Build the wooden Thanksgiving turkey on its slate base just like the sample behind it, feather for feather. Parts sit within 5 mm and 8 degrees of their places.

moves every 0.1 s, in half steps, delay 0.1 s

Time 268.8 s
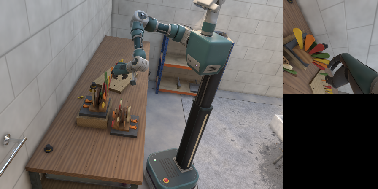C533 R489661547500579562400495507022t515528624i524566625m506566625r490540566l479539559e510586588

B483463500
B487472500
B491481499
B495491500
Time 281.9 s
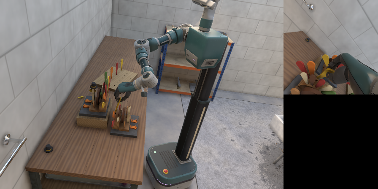C533 R492681513475595517403475497001t516539624i524554625m507555625r490542556l478542551e519628588

R502500501
hold
hold
Rt503519492i498491497m498490495r500501499
hold
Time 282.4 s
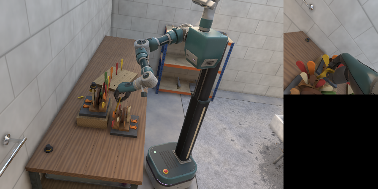C533 R492681513475595516403475497001t516539624i524555625m507555625r490542556l478542551e519628588

hold
hold
hold
R503498503
hold
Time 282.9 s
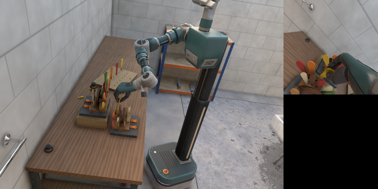C533 R492681513475595516403475497001t516539624i524555626m506555625r490543556l478542551e519628588

hold
hold
R505506503497498503500
R511514507497496505500
R510516509
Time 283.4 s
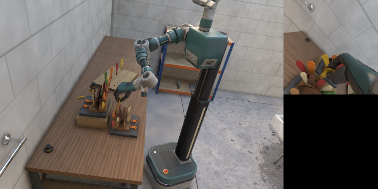C533 R492681514474595516403474497001t516539624i524555626m506555625r490543556l478542551e519629589

R507512506e499500504
R503506503
R504504501
R508504500
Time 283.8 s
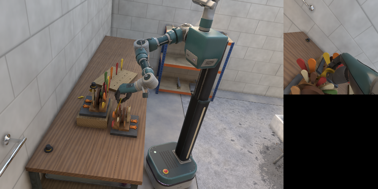C533 R493684515473595514404473496001t516539624i524555626m506555625r490543556l478542551e519629591

R512502501i497490496
R505500505500502494500
R494496507500506485500
R483496502507508483500
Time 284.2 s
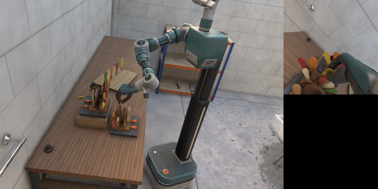C533 R494684516474595514403474496001t516539624i524555626m506554625r490543556l478542551e519630591

R480498490513508483500
R479504480519506484500
R480508474521506485500
R482510474518506486500
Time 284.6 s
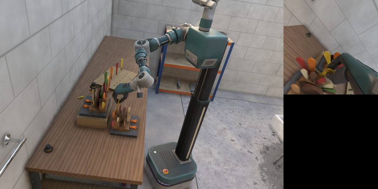C533 R490684515487597522401486500001t516539624i523555626m506554625r490543556l478542551e520629587

R483508479513506489500
R490504489508502494500t502518493i498489496m499491496
hold
R501498502500500500500
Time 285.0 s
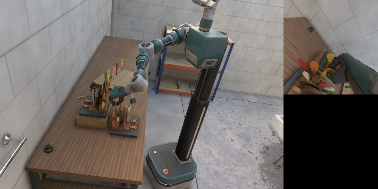C533 R487686510495594533400494503001t516539624i523555626m506554625r490543556l478542551e527628576

hold
hold
hold
R503508505
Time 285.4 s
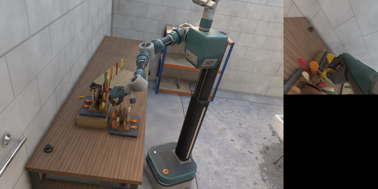C533 R487686511496594533400495503001t516539624i524555626m505554625r490543556l478542551e527628576

R502518507
R502522509t501519493
R502516507t501514495i499492497m500494497
R503508505t500505498i500497499m500498499
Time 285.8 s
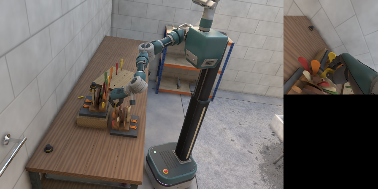C533 R487690512496594533400494503001t515538624i524554626m505554625r490543556l478542551e527629577

Rt501500500i500501500m500501500
Rt500499500i499502500m500501500
Rt500499500i500502500m500502500
Rt500498500i500502500m500502500
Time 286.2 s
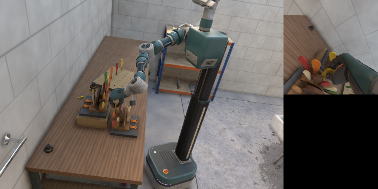C533 R487690512496594533400494503004t516537625i524556626m506556625r490543556l478542551e527630577

Rt500495500i500506500m500506500r500499501l500499501
Rt500492500i500509500m500508500r500499502
Ri500507500r500498506l500499504
Rr500499504l501499504
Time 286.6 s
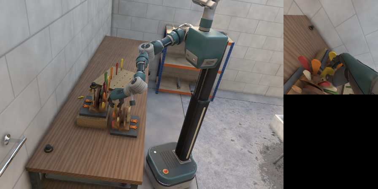C533 R487690512496594533400494503017t515531624i524564626m506563625r490542557l478541551e527630577

Rm501502500l501499506
Rr500498503
Rr500498503l500499504
Rr500499503l500500502
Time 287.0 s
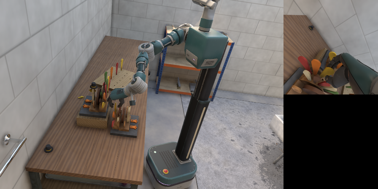C533 R487690512496594533400494503022t515528624i524565626m506565625r490540562l479539558e527630577

Rr500500502
hold
Rr500501501
Rr500501501
R503488497t500498500i500502500m500502500
R503466488
R504436486e496464491
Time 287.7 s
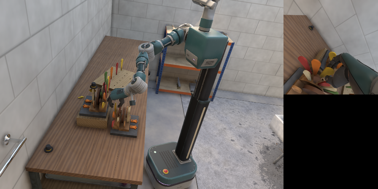C533 R487690512496594533400494503023t515528624i524566626m507566625r490540566l478539559e527630577

R502410494498502499500e486450498
R497400518496504499500e470448521
R489404549496504499500
R483418578496506501500
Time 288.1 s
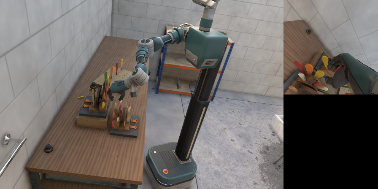C533 R487674511496595531400495504026t515526624i524567626m507567625r490540566l478539559e524621578

R478432596494506500500
R478446606494506500500e452468601
R477458610494508498500e459458607
R476468612494508498500e467454613
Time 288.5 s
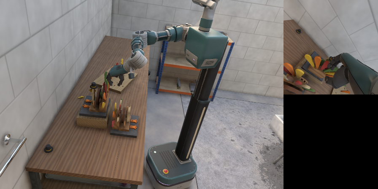C533 R483660528496596527400494507026t515526624i524567626m507567625r490540566l478539559e513615597

R476478614494508498500e477466616
R477486616494510500500e486476614
R477496614492510500500e495496617
R477502614492510500500e504504617
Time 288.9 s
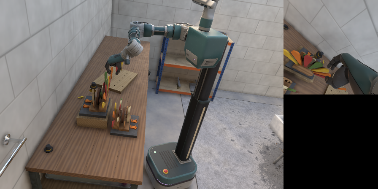C533 R477655551498597523401495513026t515526624i524567626m507567625r490540566l478539559e508608620

R477508614492510500500e512508617
R478514612491510502500e519510613
R478518612491508502500e527508609
R479524610493508502500
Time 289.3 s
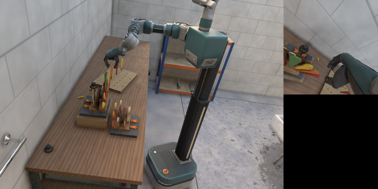C533 R472657574499599516402495520026t515526624i524567626m507567625r490540566l478539559e509609643

R479530610493510502500
R477534608491510502500
R478540606491508502500
R480544604493508502500
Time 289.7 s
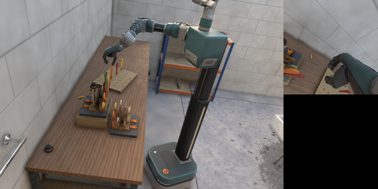C533 R467663596498599511404496527026t515526624i524567626m507567625r490540566l478539559e517611663

R481550602493508502500
R481554601493508502500
R480560596493506502500
R481566592495506503500
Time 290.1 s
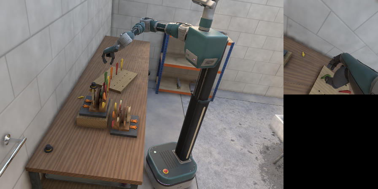C533 R462673616498600505405496532026t515526624i524567626m507567625r490540566l478539559e527614678

R482572588496506501500
R486574575496506501500
R489570555
R495558534
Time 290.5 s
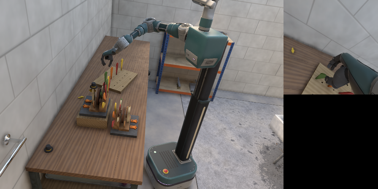C533 R458687634497600502407497536026t515526624i524567626m507567625r490540566l478539559e534617686

R498542514499500502500e499506498
R501524502
R502510499
hold
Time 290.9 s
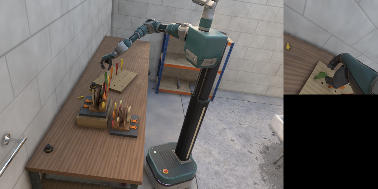C533 R456697638497600501407496537026t515526624i524567626m507567625r490540566l478539559e534618686

hold
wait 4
R503496497
hold
hold
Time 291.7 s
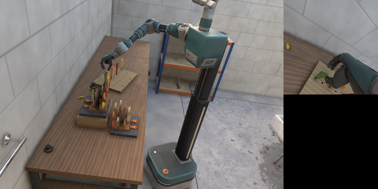C533 R456697638496600501407496537026t515526624i524567626m507567625r490540566l478539559e534618686

hold
R501528498500502500500
R501554498t500503500i500497500m500497500
R500564500t500506499i500496499m500498499
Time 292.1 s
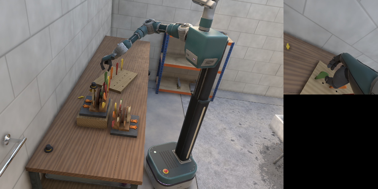C533 R456700638497600501407496538026t515526624i524567626m507567625r490540566l478539559e534619685

R500546500t500502500i500498500m500498500
R502524499
hold
hold
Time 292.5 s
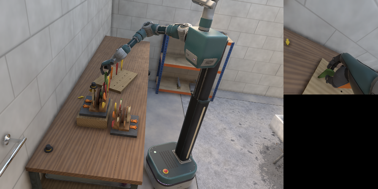C533 R456708638497600501407497538021t515529624i524565626m507565625r490540566l478539559e532623683

Rt500502500i500496500m500497500
Rt500504500i500493500m500495500
Rt500504500m500495500
Rt500504500i500493499m500495500
